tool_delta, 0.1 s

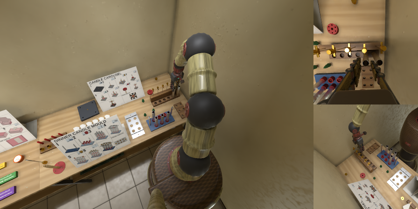R 158 887 682, 0 100 0, 90 0 43, 33. Base. Camera 1853, 0 87 50, 100 0 0

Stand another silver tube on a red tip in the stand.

R500500506500501500482
